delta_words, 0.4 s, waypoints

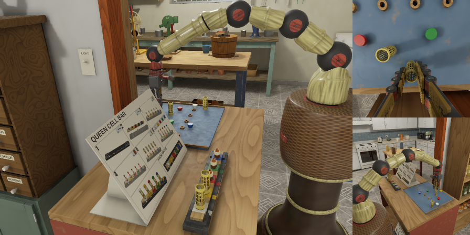R -110 528 1287, 0 100 0, -31 0 -95, 25. Base. Camera 595, -2 42 91, 100 4 0

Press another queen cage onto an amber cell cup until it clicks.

R right 1 up 14 near 1 tipaway 0 close 9 B500500500
